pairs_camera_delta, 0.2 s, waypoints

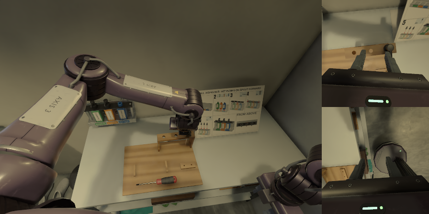R 342 318 494, 5 67 74, 11 73 -67, 50. L 94 96 693, 3 26 97, 100 6 -5, 46. Base. Head 16 47. Camera 809, 0 -68 -73

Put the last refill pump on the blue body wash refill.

R: position x=+0 y=+0 z=+0 | L: position x=+38 y=+15 z=+2 rotation rx=+0.0 ry=+0.6 rz=+0.1
